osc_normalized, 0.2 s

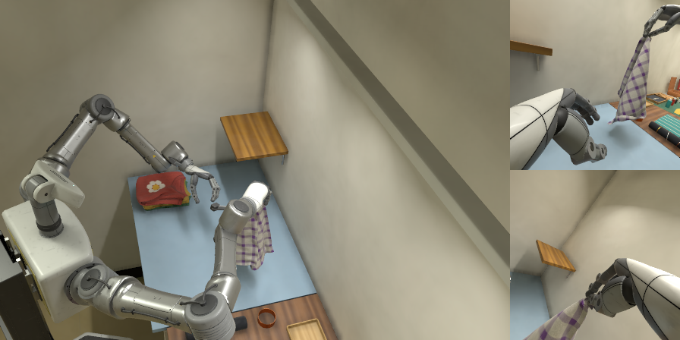R 652 -233 1254, 46 20 -86, 79 35 50, 0, tips 20 55 130, 28 62 137, 5 49 131, -11 52 131. L 648 68 1002, -33 -66 -67, -80 58 -17, 45, tips 14 -21 134, 25 -82 136, 7 -82 135, -11 -82 132. Base. Camera -132 -1042 2435, 50 54 -68, 77 -63 7

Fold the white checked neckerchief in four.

[0.006, 0.002, 0.100, 0.014, -0.036, 0.001, 1.00, 0.000, 0.000, 0.000, 0.000, 0.000, 0.000, 0.000, 0.000, 0.000, 0.000, 0.000, 0.000, 0.001, -0.002, 0.005, -0.047, 0.032, 0.024, 0.06, -0.004, 0.008, 0.000, 0.000, -0.009, 0.000, 0.000, -0.009, 0.000, 0.000, -0.014, 0.000, 0.000, 0.000, 0.000]
